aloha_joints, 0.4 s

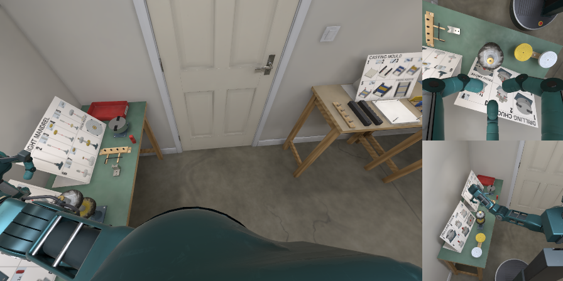R joints -57 63 58 -43 -109 -115, 447 443 413, 0 0 -100, -90 44 0, 33, tips 0 -25 136, 22 13 136, -22 13 136. Torso joints 808. Base. Head -18 55. Camera 99 -22 913, 55 -18 -81, -30 -95 0
[-1.003, 1.100, 1.010, -0.747, -1.907, -2.015, 0.23, 0.000, -0.025, 0.136, 0.022, 0.013, 0.136, -0.022, 0.013, 0.136, 0.808, 0.000, 0.000, 0.000, -0.307, 0.952]

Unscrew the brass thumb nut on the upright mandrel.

[-1.004, 1.107, 1.002, -0.747, -1.907, -2.013, 0.23, 0.000, -0.025, 0.136, 0.022, 0.012, 0.136, -0.022, 0.012, 0.136, 0.798, 0.000, 0.000, 0.000, -0.307, 0.952]
